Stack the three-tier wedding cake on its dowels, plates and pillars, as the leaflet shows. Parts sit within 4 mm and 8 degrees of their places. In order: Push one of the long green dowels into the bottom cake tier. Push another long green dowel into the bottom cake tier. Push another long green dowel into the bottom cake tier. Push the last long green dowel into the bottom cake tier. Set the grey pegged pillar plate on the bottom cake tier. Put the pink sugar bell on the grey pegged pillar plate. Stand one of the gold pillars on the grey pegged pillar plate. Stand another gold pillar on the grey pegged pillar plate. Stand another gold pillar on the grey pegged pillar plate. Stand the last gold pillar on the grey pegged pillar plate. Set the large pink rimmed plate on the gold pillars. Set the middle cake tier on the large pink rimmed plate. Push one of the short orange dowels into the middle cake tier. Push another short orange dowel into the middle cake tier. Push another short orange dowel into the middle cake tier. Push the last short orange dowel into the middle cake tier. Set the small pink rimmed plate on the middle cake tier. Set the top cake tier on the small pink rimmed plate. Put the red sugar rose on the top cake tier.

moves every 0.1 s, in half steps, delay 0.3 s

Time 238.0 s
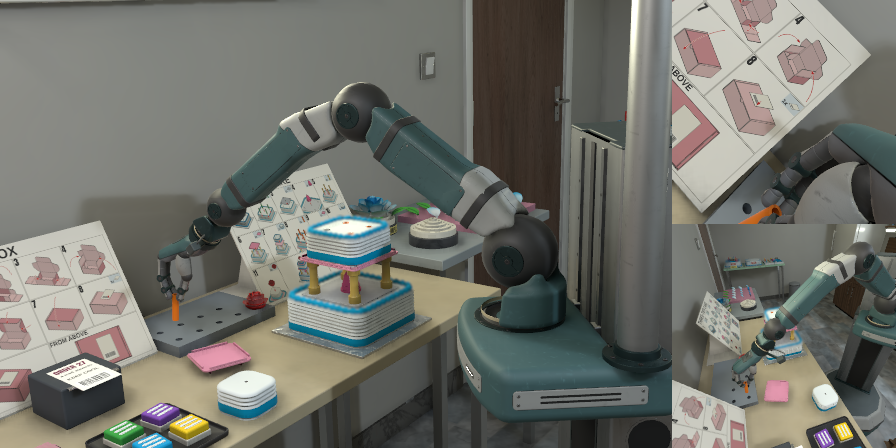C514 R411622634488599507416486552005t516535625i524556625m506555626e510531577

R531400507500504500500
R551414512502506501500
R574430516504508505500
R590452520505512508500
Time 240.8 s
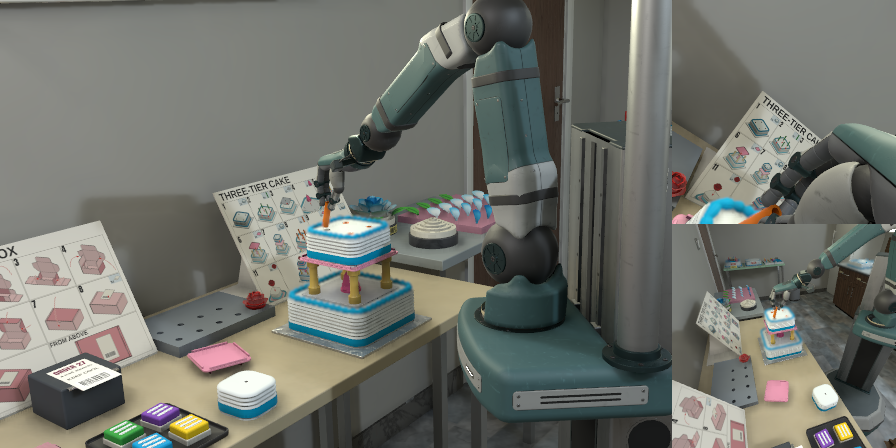C514 R491588653483595526448469580005t516535625i524556625m506555626e559502554

R503504495498500499500
R500502500492498493500
R493502508485496486500
R490502513483496485500t499506498
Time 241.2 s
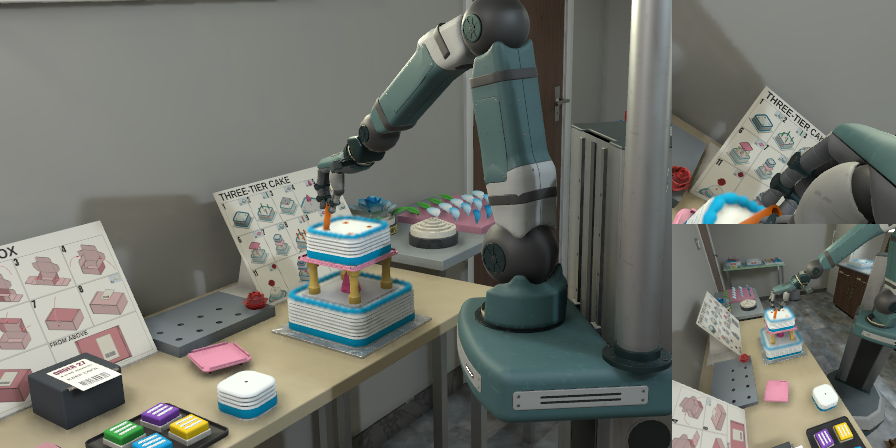C514 R491590653484596524448471580005t516535625i524556625m506555626e558502555

R490504513483496485500
R491506511485496486500
R491506511488496488500
R494502506492498493500
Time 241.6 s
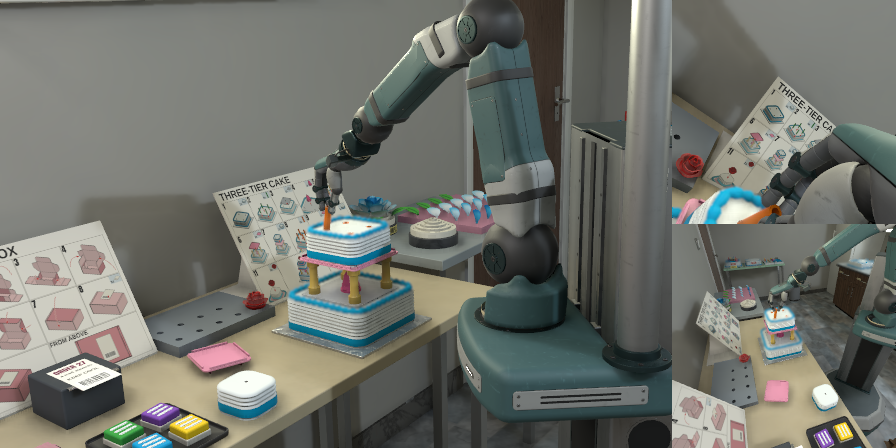C514 R490590653492598516445483582005t516535625i524556625m506555626e556503558

hold
hold
hold
R499518502
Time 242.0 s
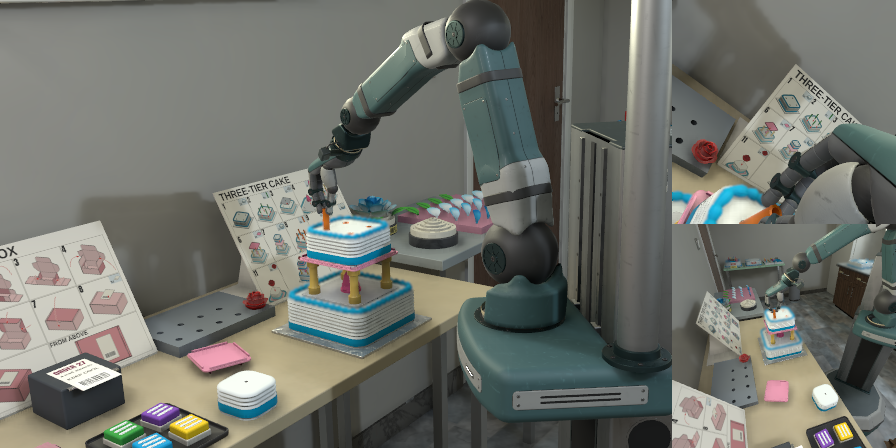C514 R489592655500600506442495581005t515536624i524556625m506555626e553504563

R500534500
R500534500
R500528500t500504499i499498500m500498499
R500516500t500501500i500499500m500499500
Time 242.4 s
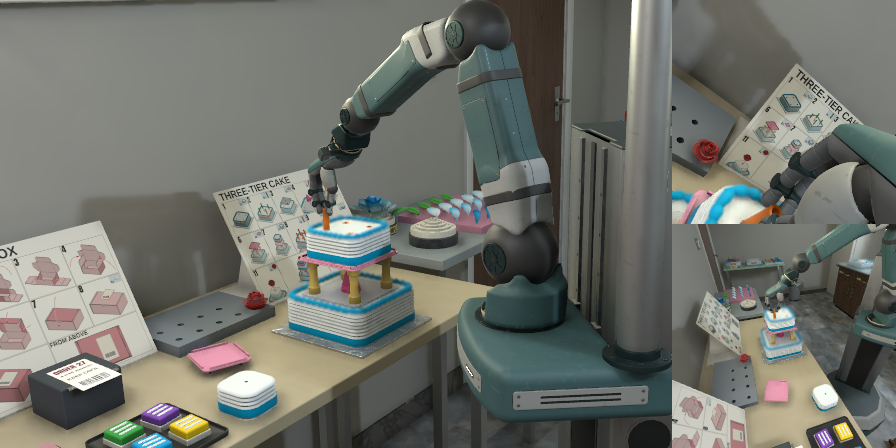C514 R489593655500600506442495581005t515536624i524556625m506555626e552505564

R500508500t500499500i500501500m500501500
Rt500497500i500503500m500503500
Rt500495500i500506500m500505500
Rt500493499i500509499m500511499
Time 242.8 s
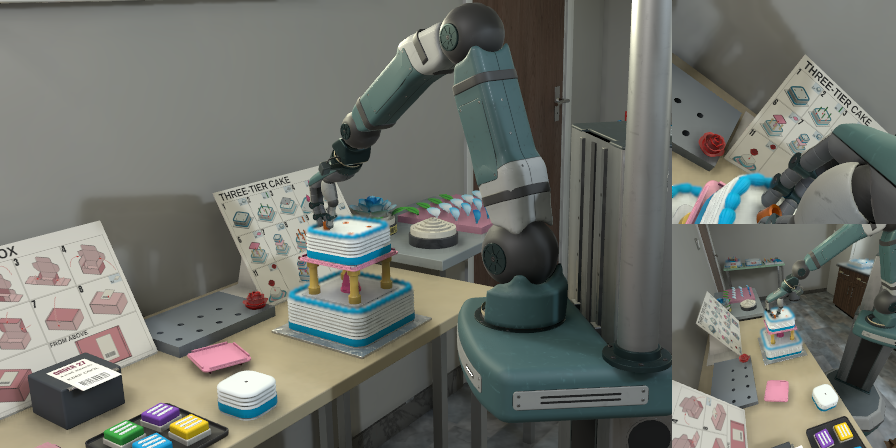C514 R489599655500600506442495581006t515535625i524556626m506555626e551505566

Rt500496500i500506500m500508500
Rm500505499
hold
Rm500499500
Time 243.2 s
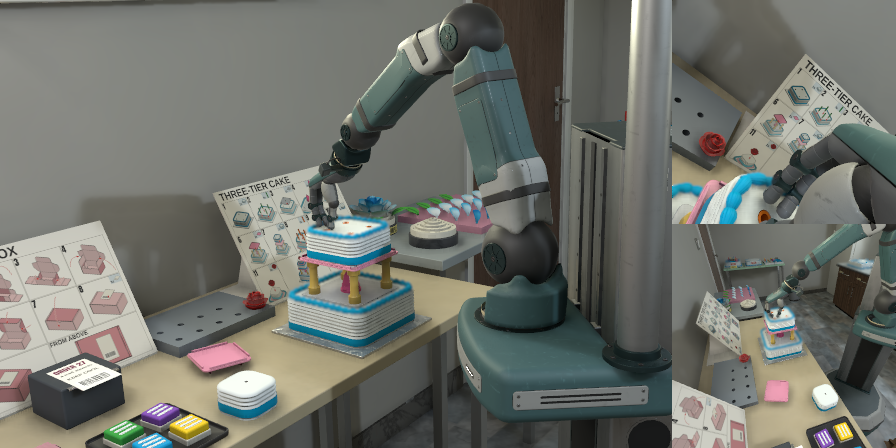C514 R489599655500600506442495581016t515531625i524561625m506561626e551505566

hold
R500498500
R500482500
R500462500
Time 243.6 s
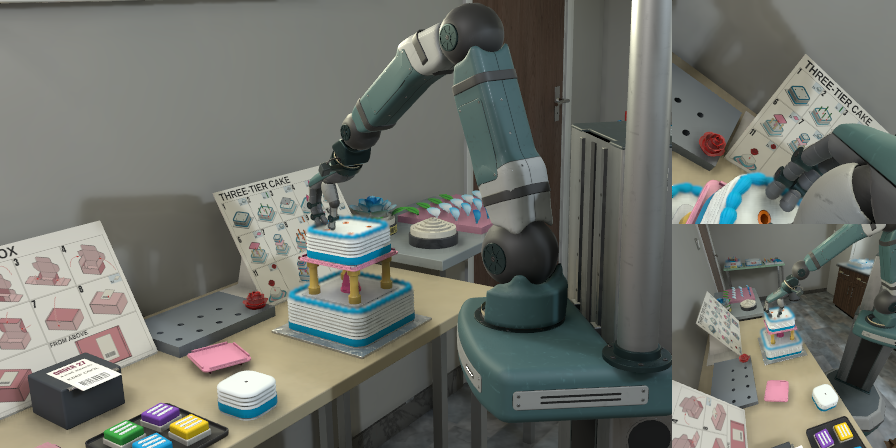C514 R489599655500600506442495581022t515528625i524565625m506565625e551505566

R501454498
R500458500
R500476500
hold
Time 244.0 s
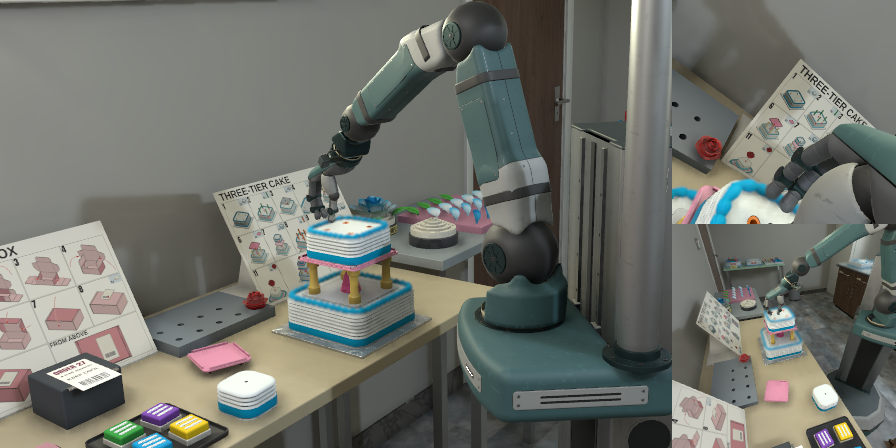C514 R489593655500600506442495581021t515528625i524565625m506565626e553504563

hold
hold
B500500496
B500500484
B500500466
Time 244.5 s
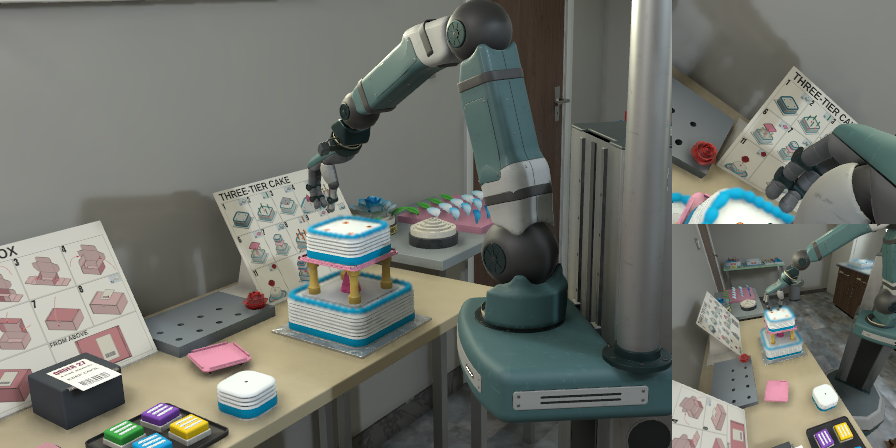C514 R489590655500600506442495581021t515528625i524565625m506565626e553504562

R501500503 B500500451
B500500442
R502500501 B500500439
B500500444
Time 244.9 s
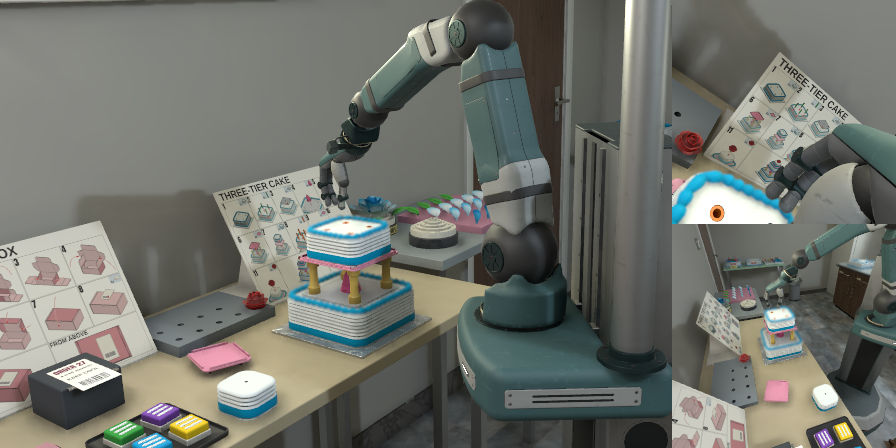C514 R497590661500600506448495585021t515528625i524565625m506565626e554504564

B500500456
R498500499 B500500473
B501500492
R498500499 B504500509
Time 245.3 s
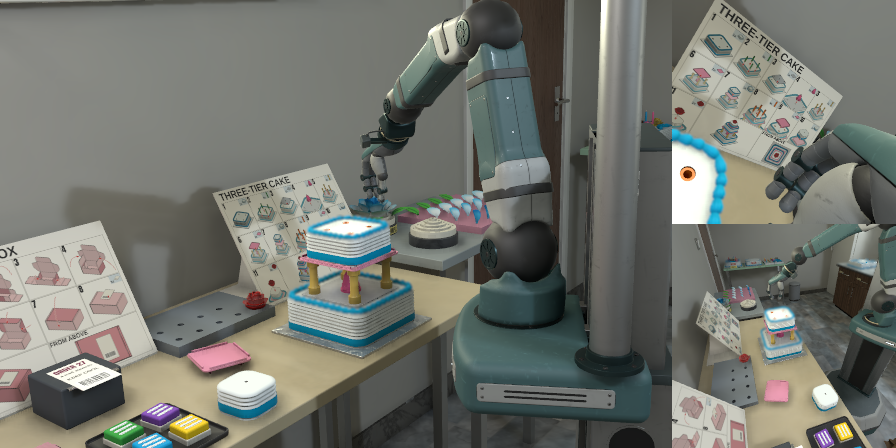C514 R519590674502600506463495593021t515528625i524565625m506565626e558504568

B509500523
R498500499 B514500536
R498500499 B519501548
R499500497 B523501558
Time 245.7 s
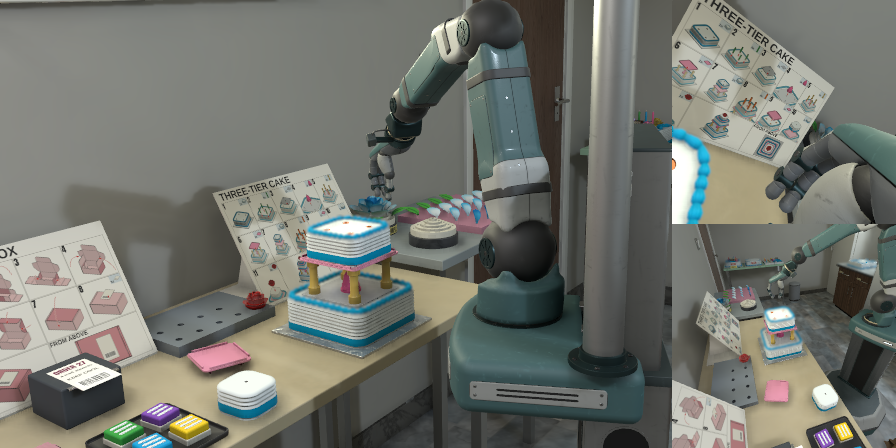C514 R519590675501600506465495593021t515528625i524565625m506565626e558504569

B527502564
R498500499 B529502570
B530502573
B531502574
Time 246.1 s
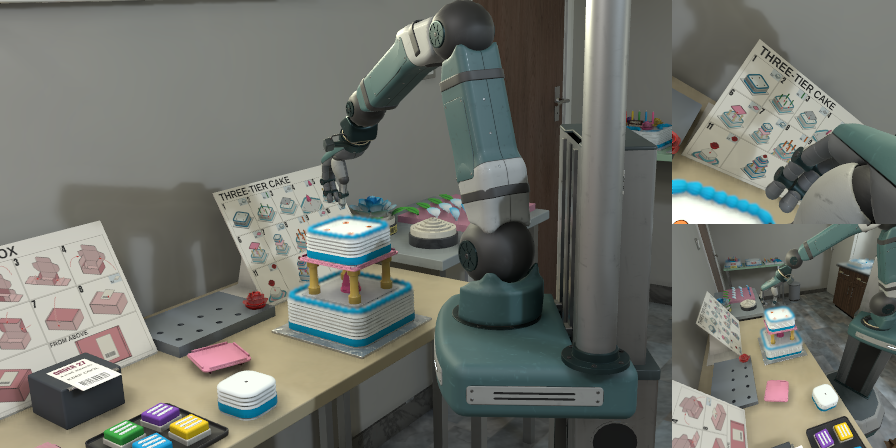C514 R486590663500600506448495585021t515528625i524565625m506565626e543504566

B530502572
B528502568
B525502561
B522501552
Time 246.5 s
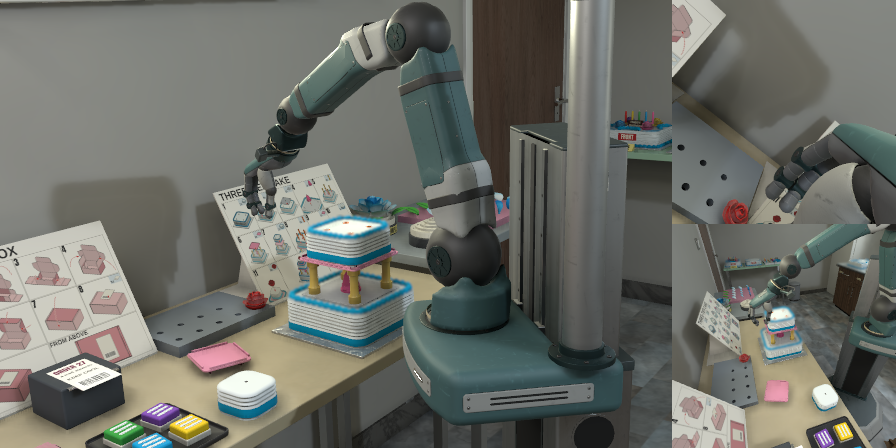C514 R452590644499600506432495573021t515528625i524565625m506565626e530504562

R500500500 B518501541
R501500501 B513501531
B507501518
hold
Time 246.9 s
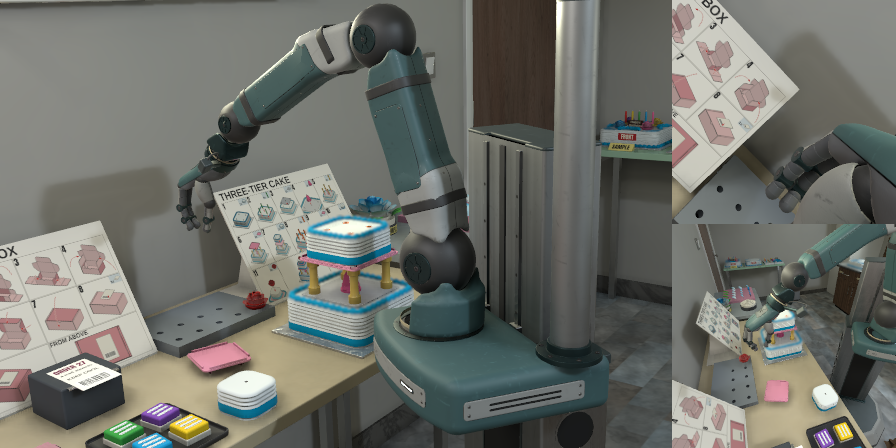C514 R426590622498600506420495560021t515528625i524565625m506565626e516504554

R501498502
hold
hold
R506524501497506503500 B500500500
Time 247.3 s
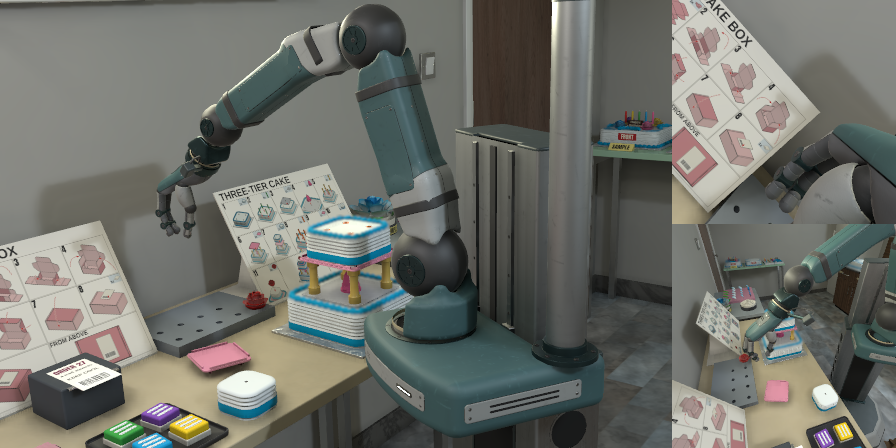C514 R420590616498600506418495557021t515528625i524565625m506565626e512504551

R514550501494510505500
R520574502491516505500
R524590501489520506500
R527598501489522509500
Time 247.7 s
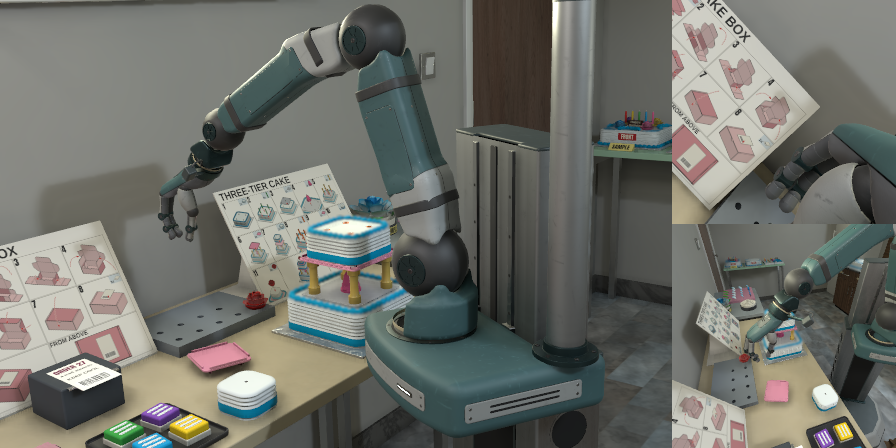C514 R421593616497600504420495559021t515529625i524565625m506565626e512504551

R527600501489522509500
R527600501489522509500
R527598501488522507500
R528596503488522507500
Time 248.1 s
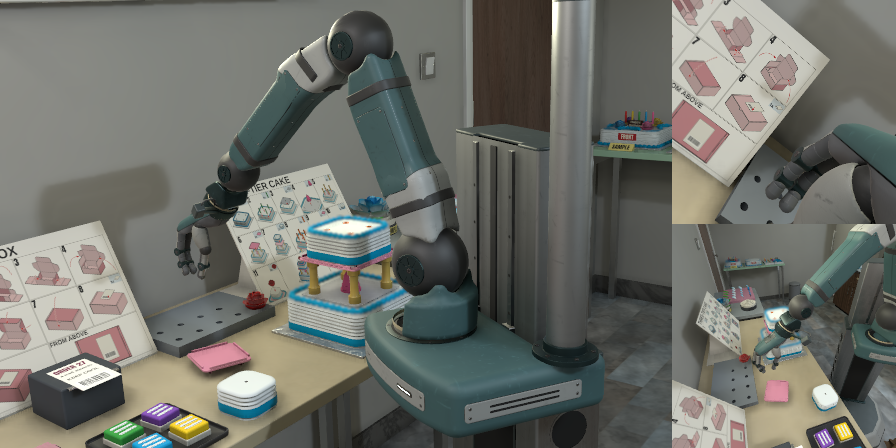C514 R427616616491599496431496572021t515529625i524565625m506565626e506507557

R527590501491520508500
R520570502492516506500
R514548501495512504500
R508524501
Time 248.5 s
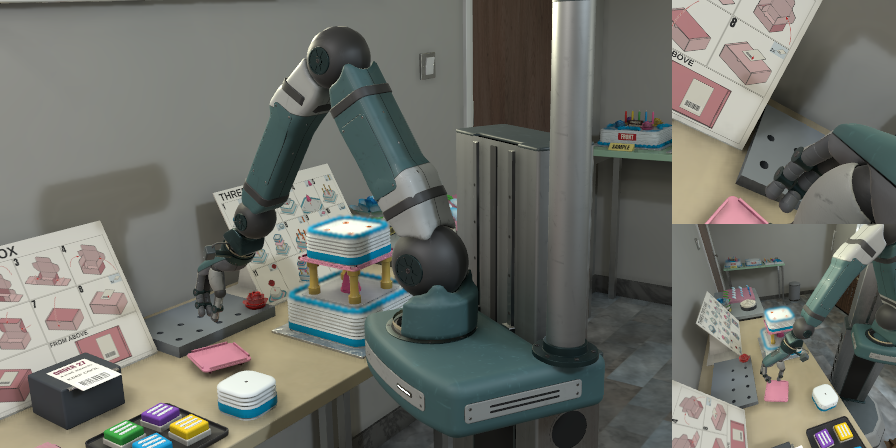C514 R432634616484598490443499582021t515529625i524565625m506565626e499512564

hold
R501500502500500500500
hold
R500500500i500501500
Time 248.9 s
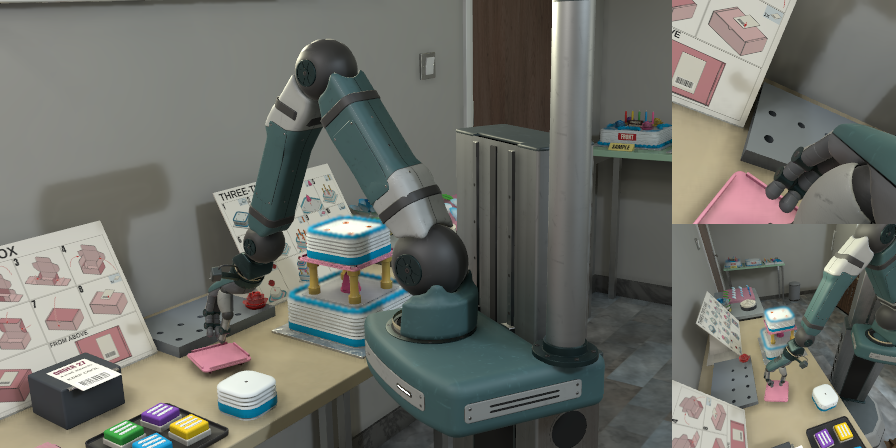C514 R434643616481597488448500586021t515529625i524565625m506565626e494516570

Rt499493501i500511501m500504500
Rt498472501i500533498m500522500
Rt498452494i500551490m499540496
Rt500449486i498553481m498552487
Rt499461483i497535483m498543485
Rt501477485i497517489
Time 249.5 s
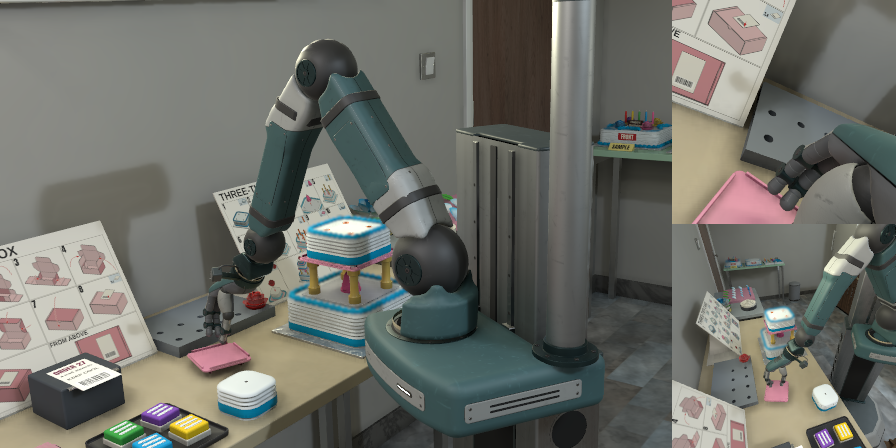C514 R434643616481597488448500586052t514514626i524585626m506576626e494516570

Rm499514492
Rt502495495
R500502500t501502502i500494505m500494505
R499514498498502501500t501512509i500488510m500488510
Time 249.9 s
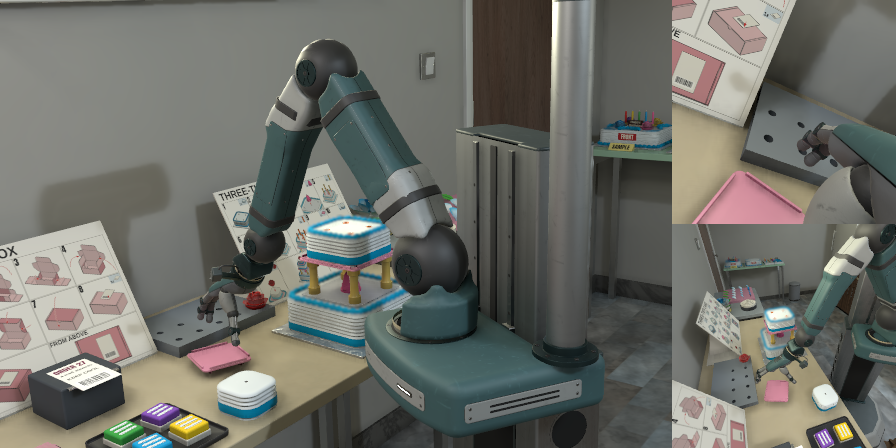C514 R434643616481597488448500586096t513468611i522628608m504624613e494516570

R497528497t500512509i500488510m500487510
R497532497500502503500t500511508i500487509m500488508
R499532496t500507504i500493505m500494504
R500528497i500494503m500496502
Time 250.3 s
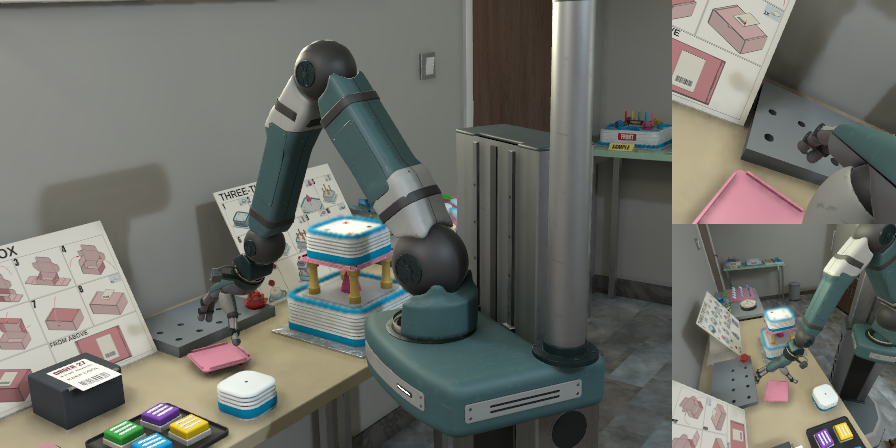C514 R434645616480597488449500586096t515470612i521622614m504621616e492518571

R500524500t500504502i500492505m500492504
R500516500t500505503i500486505m500487504
R500508500t500507504m500488503
Rt500508504i500491502m500489501
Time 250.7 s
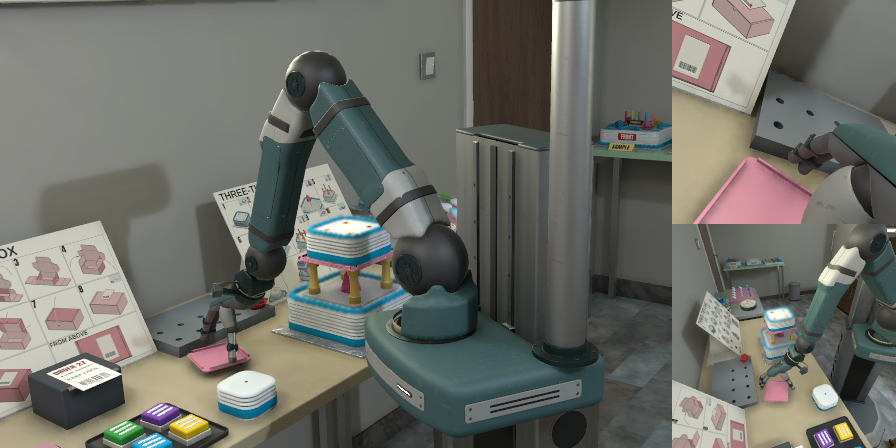C514 R434651615479597488450500586096t515479618i521613621m504613622e489521574

Rt500512504i500493501m500495500
Rt500505501i500499500m500500499
Rt500505501i500498501m500499500
Rt500506502i500495501m500497500
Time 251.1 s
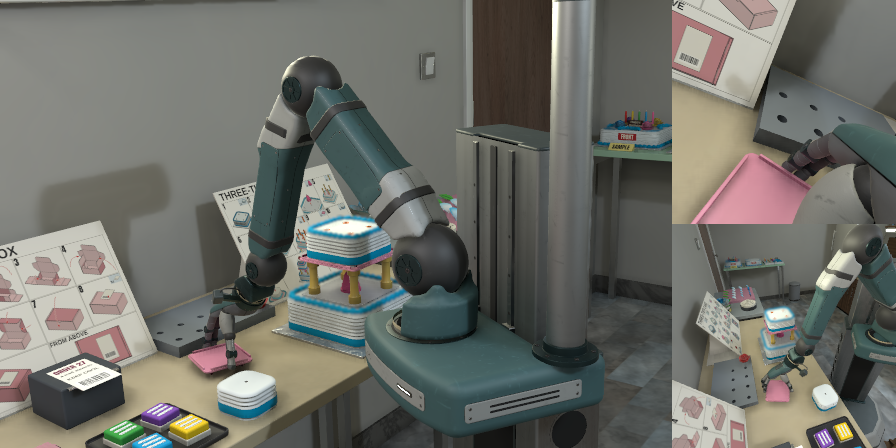C514 R434654615479597488450500586096t515485622i521599625m504599625e488523575

hold
Rt500510503i500490500m500493500
hold
R500498500
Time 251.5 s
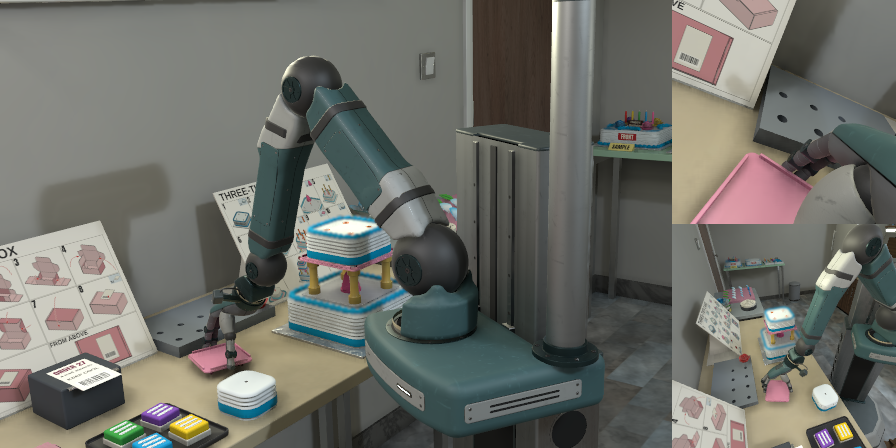C514 R434654615479597488450500586096t515486622i521599625m504600625e488523575

R500488500
R500472500
R502452499
R503436497
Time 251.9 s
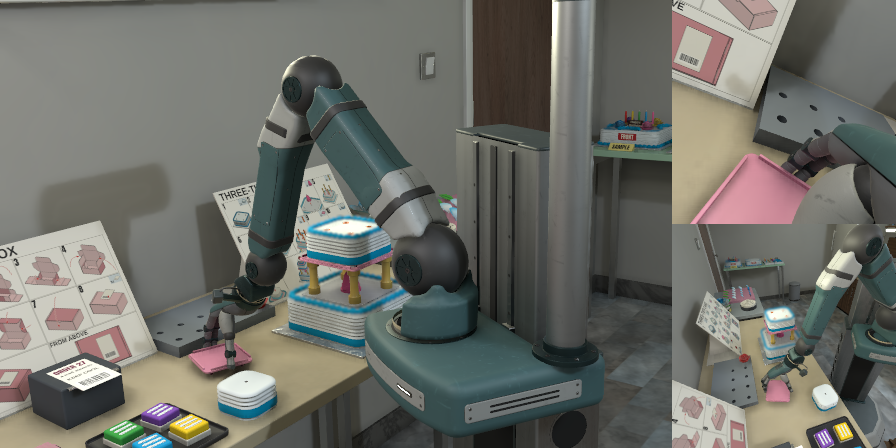C514 R434654615479597488450500586096t515486622i521597625m504598625e488522575

R506416495
R506398495
R508390494
R508390494
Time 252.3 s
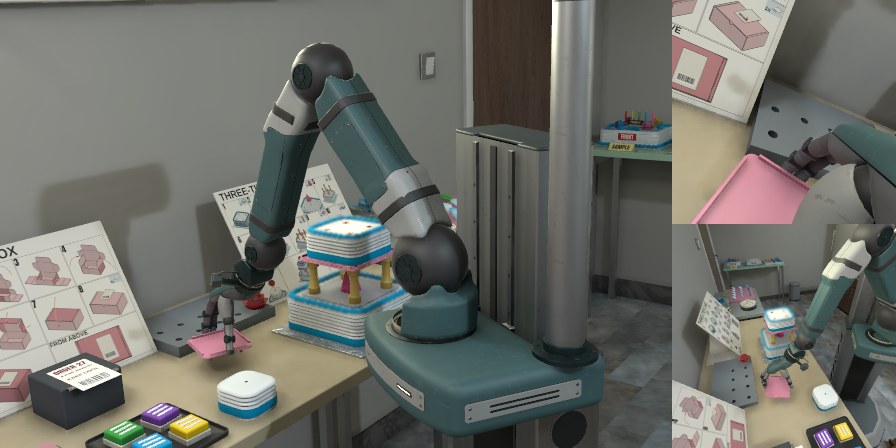C514 R434642615479597488450500586096t515486622i521597625m504598625e497514567

R506392495
R506392495
R505394493
R505400493
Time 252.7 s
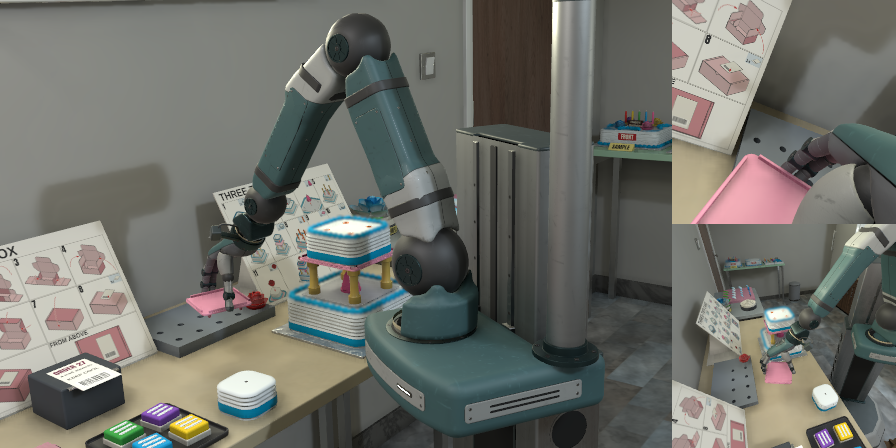C514 R436621614479597488450500586096t515486622i521597625m504598625e509506556

R505420496
R503446497
R500474500
R499494498
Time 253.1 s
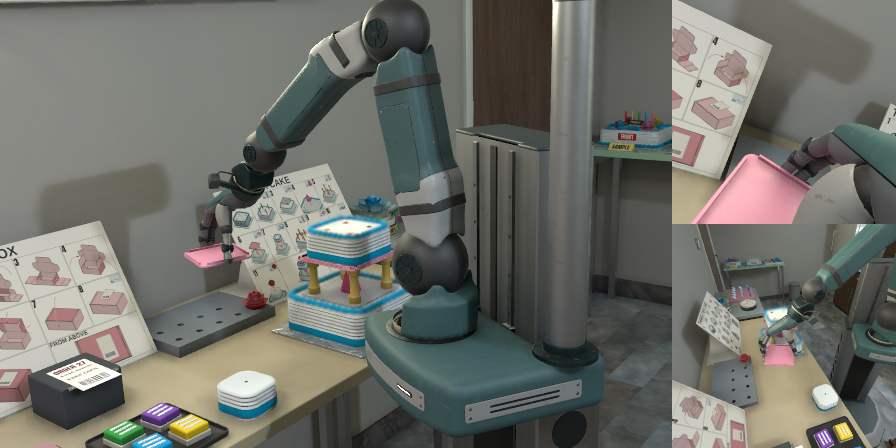C514 R437598612479597488450500586096t515486622i521597625m504598625e522502545

hold
R500500500
hold
B496500501
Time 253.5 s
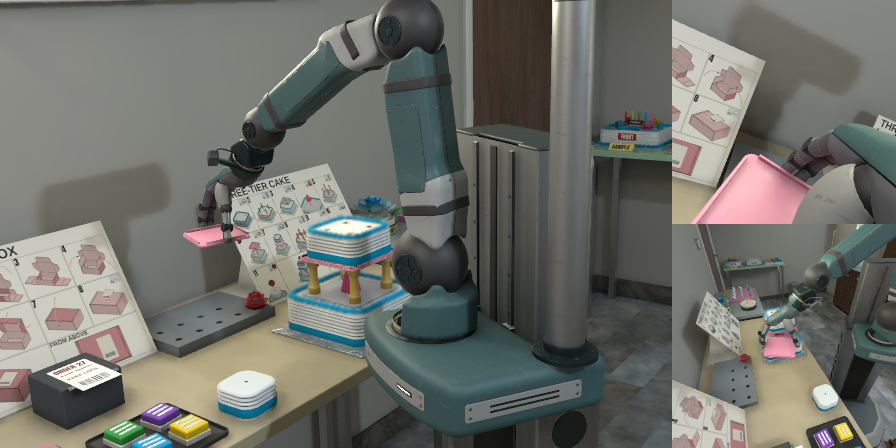C514 R438590612479597488450500586096t515486622i521597625m504598625e525501542

B489500504
B481500507
B473500510
B466500512
Rt499510503 B460499514
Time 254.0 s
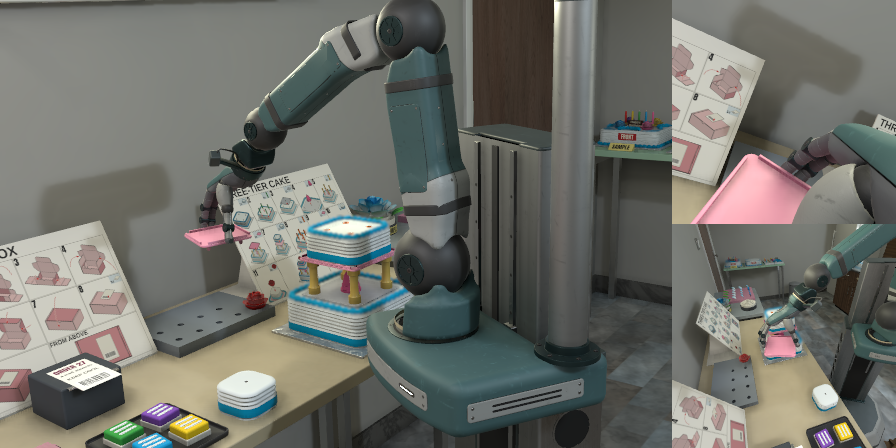C514 R439591612479597488449500586096t515486622i521597625m504598625e527501543

B454499517
B448499517
B442499518
B438499520
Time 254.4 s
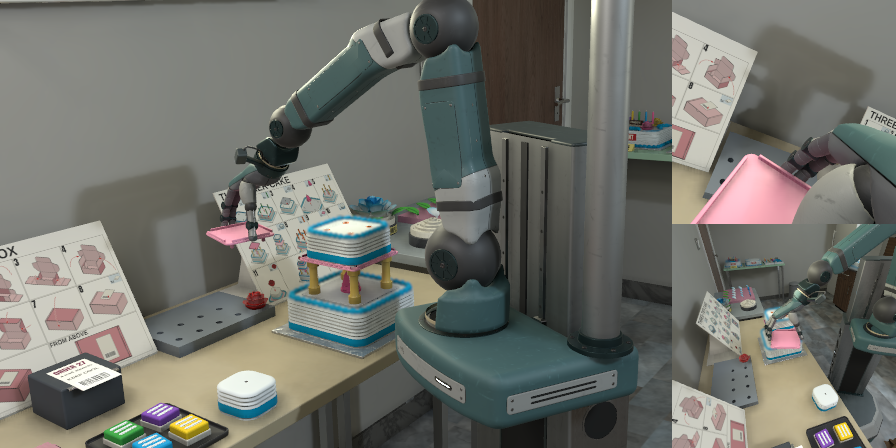C514 R452590614480597487446500584096t515485622i521597625m504598625e545501549

B435499521
B433499522
R499500498 B431498523
B430498524
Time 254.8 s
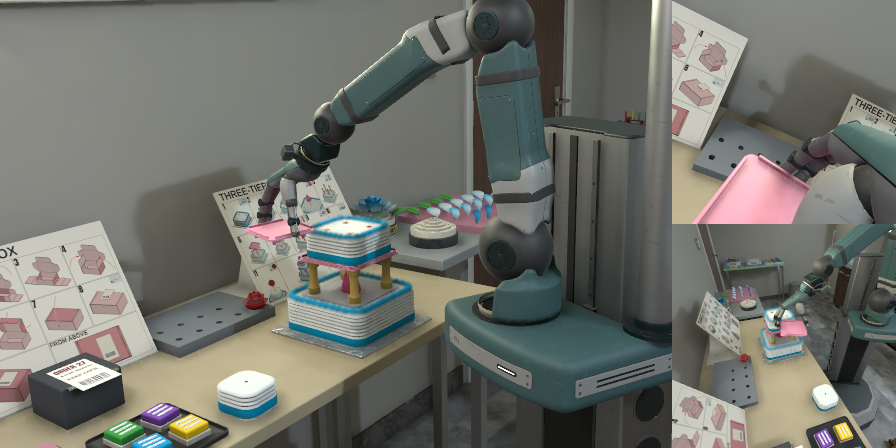C514 R470590618481597486442500581096t515485622i521597625m504598625e563501556

B430498522
B431499521
Rt501510503i499494501 B432499521
B435499521
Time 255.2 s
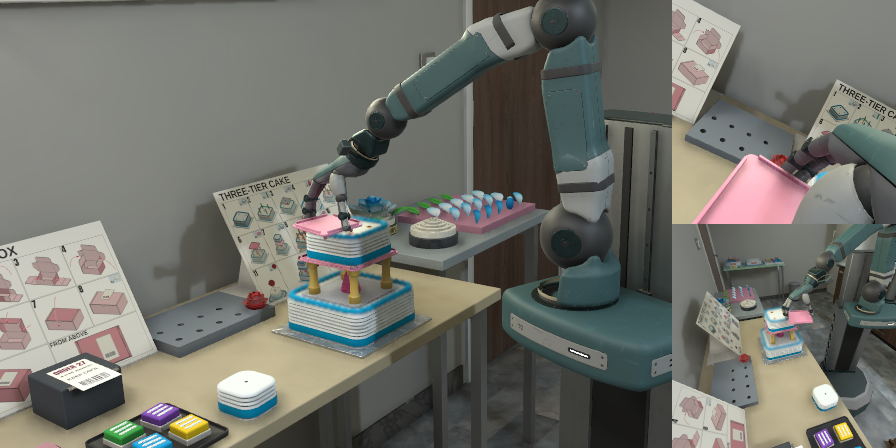C514 R492590623481597485436500577096t515485622i521597625m504598625e590501569

B438499521
B442499519
B448499518
R498500501 B454499515
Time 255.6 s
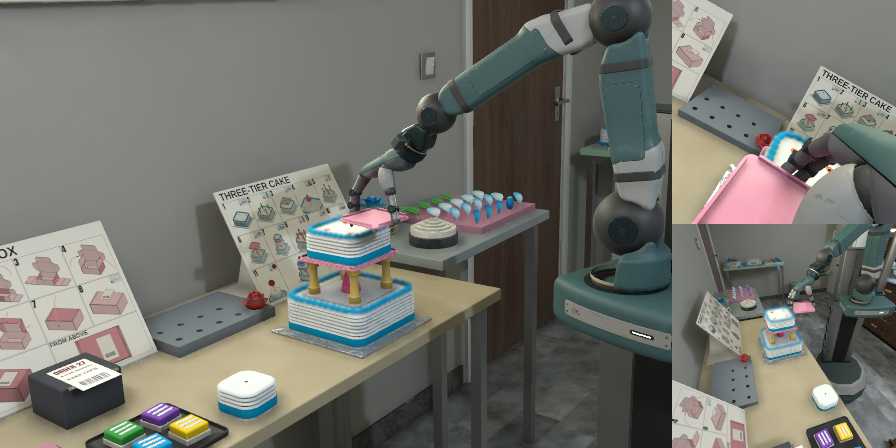C514 R515590631482597484431500572096t515485622i521597625m504598625e616501583

B459499513
B466499510
B473499508
B481500505
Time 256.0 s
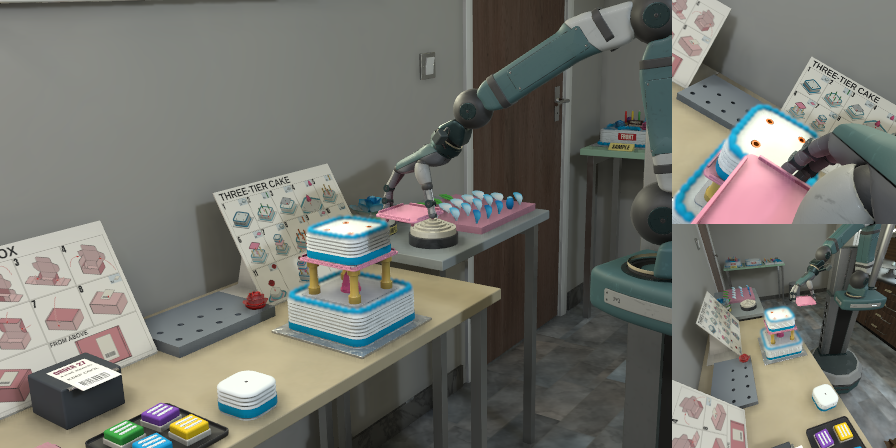C514 R532590638483597483427500568096t515485622i521597625m504598625e635501596

B488500502
hold
hold
hold
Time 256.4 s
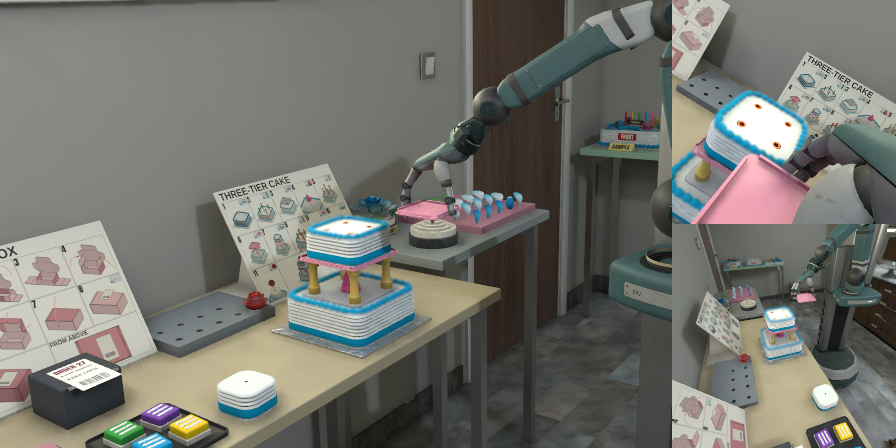C514 R541590642484597482425500566096t515485622i521597625m504598625e645501603

hold
hold
hold
R496500501
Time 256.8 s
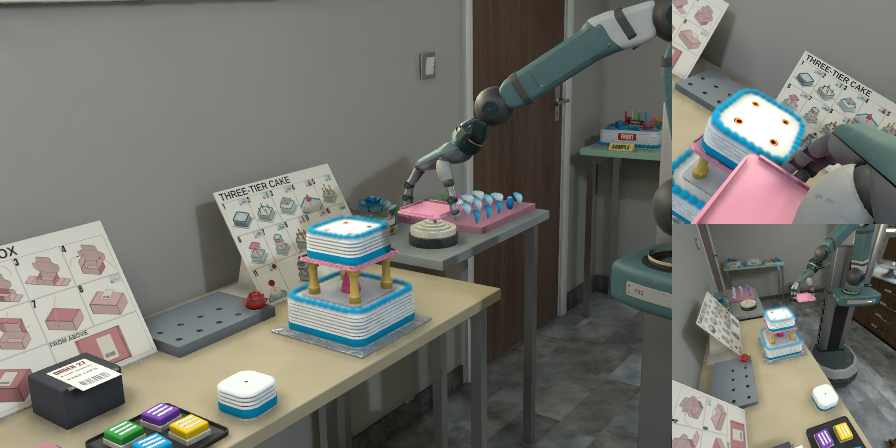C514 R541590643484597482425500566096t515485622i521597625m504598625e646501604

R482500509
R462500517
R440502528
R425502534
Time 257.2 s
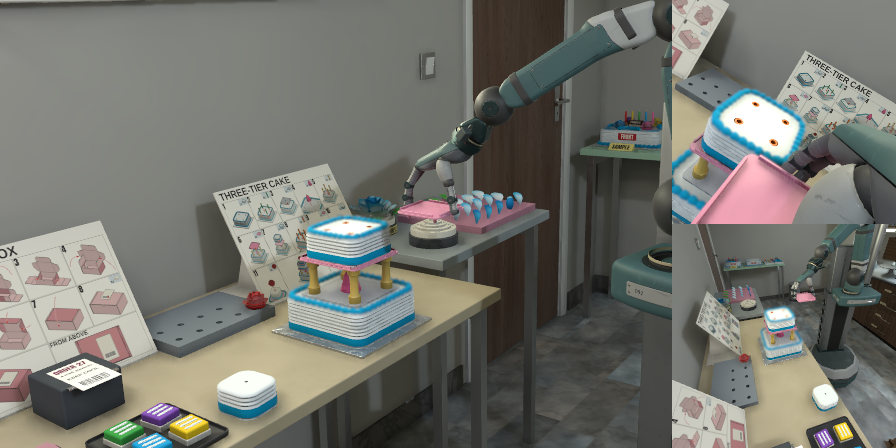C514 R541590643484597482425500566096t515485622i521597625m504598625e646501604

R420500538
R419500539498502501500
R420500538
R427500533t499510503i500493502
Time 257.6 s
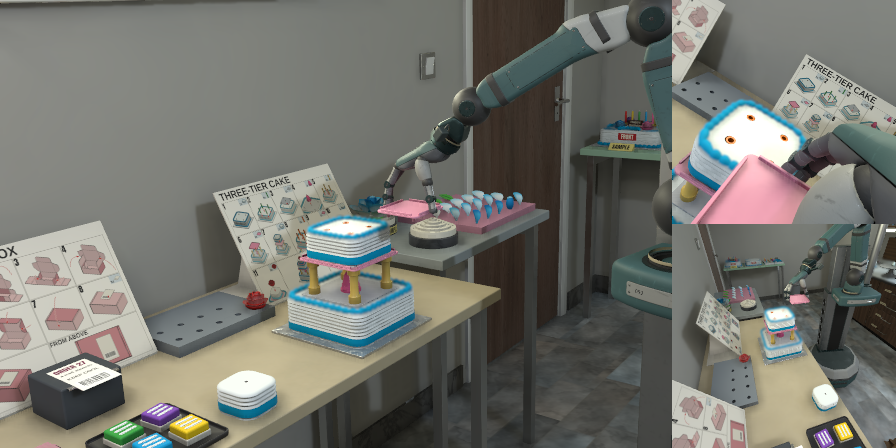C514 R527591650485597482425500566096t515485622i521597625m504598625e631505611

R446500526
R464500517
R482500509
hold
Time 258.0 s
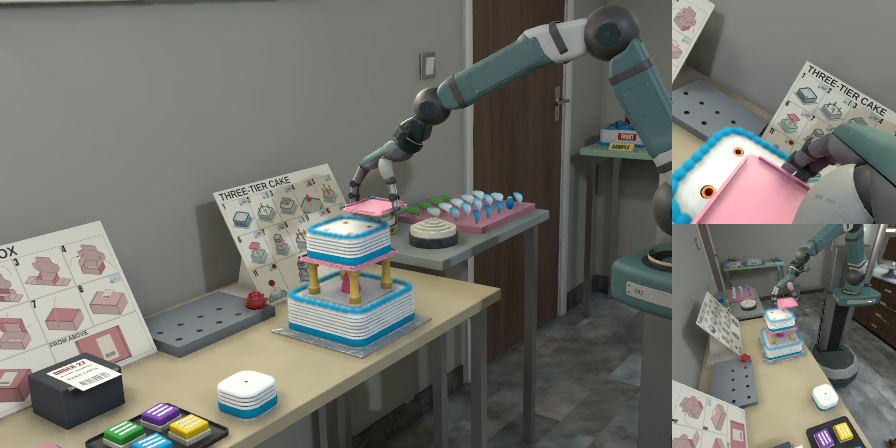C514 R512591656485597481426501567096t515485622i521597625m504598625e619509616

hold
hold
R486504497501498502500
R472510494503496503500
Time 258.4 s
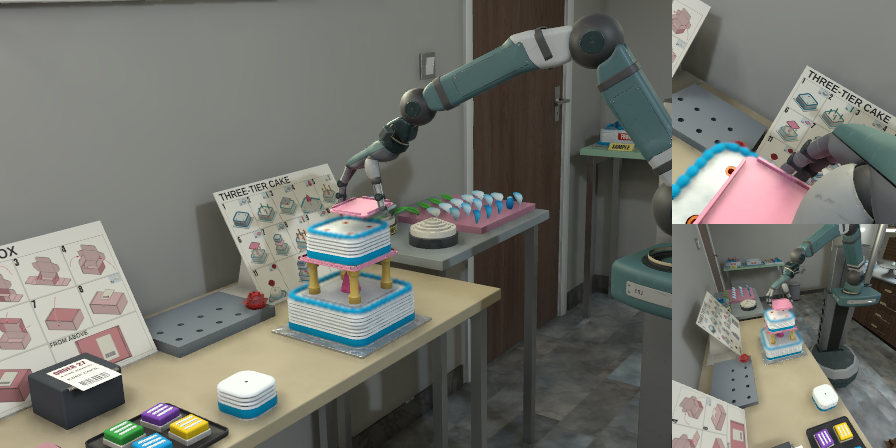C514 R507591659484597481426501567096t515485622i521597626m504598625e615512618

R467516492503494503500
R469518493503494501500
R479518495
R488520496
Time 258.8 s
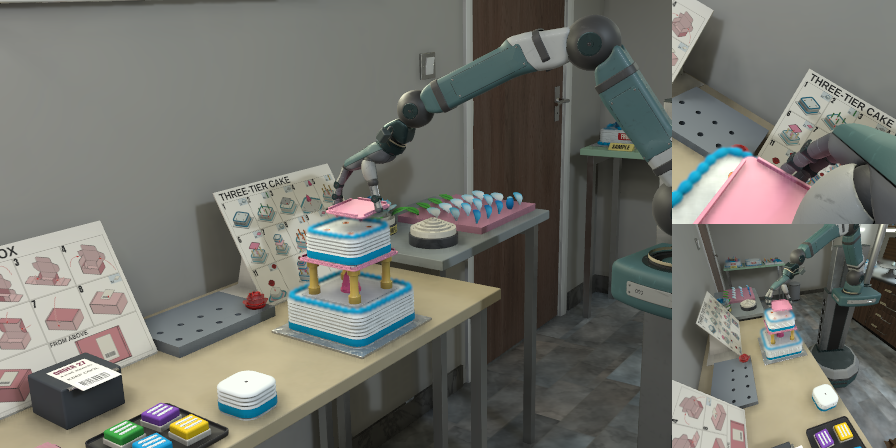C514 R504592658483597482425499566096t515485622i521597626m504598625e613513618

R495516498501500502500
R500512500
R502510499
R500508500
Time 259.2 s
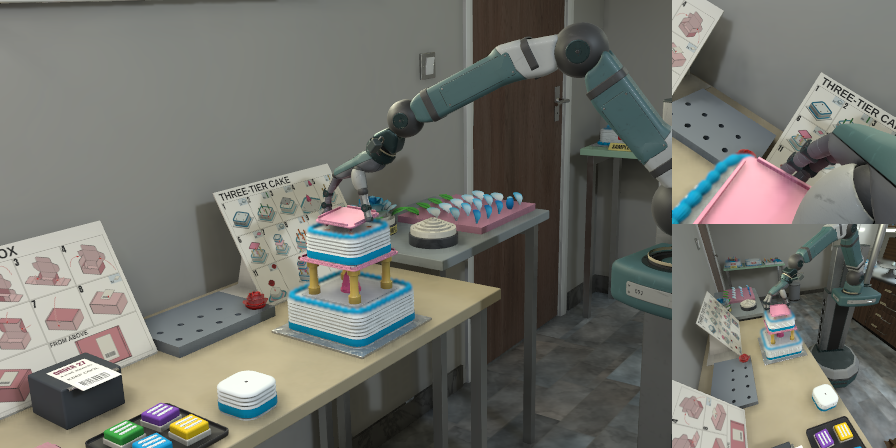C514 R499597657483597483423498564096t515485622i521597626m504598625e608516619

R500510500
R500510500
hold
Rt501510503
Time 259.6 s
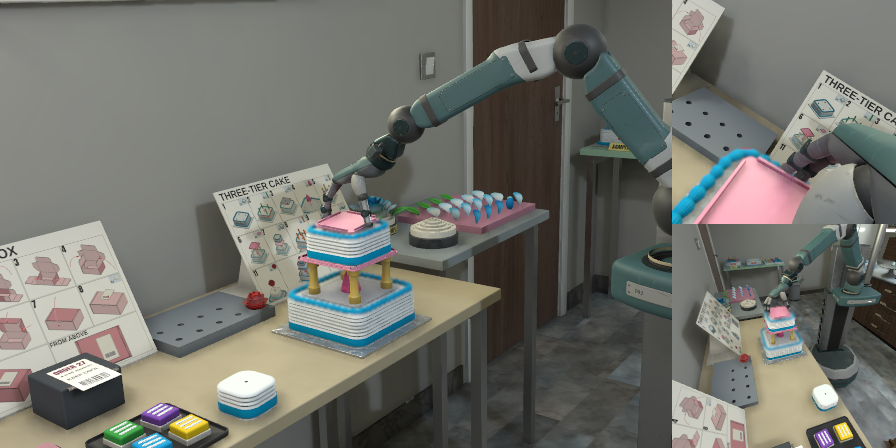C514 R499599657483597483423497564096t515485622i521597626m504598625e608516619

hold
hold
hold
hold
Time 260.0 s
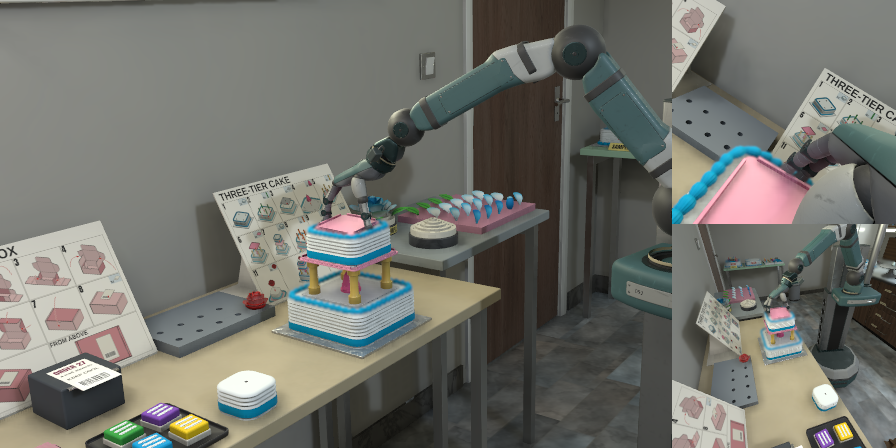C514 R499600657483597483423497564096t515485622i521597626m504598625e608517619

Rt500508502i500495500m500497500
Rt500503501i500498500m500499500
Rt500499499i500501500m500501500
Rt500497498i500503500m500503500
Rt500495497i500504500m500505500
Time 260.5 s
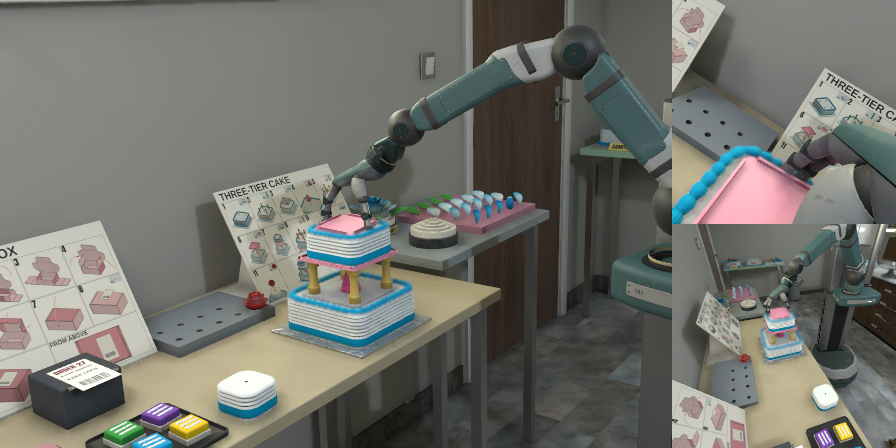C514 R499600657483597483423497564096t515485622i521597625m504598625e608517619

Rt500490494i500516494m500518495
Rt500495497i500514495m500515496
Rt500500499m500510497
Rt500504501m500502499
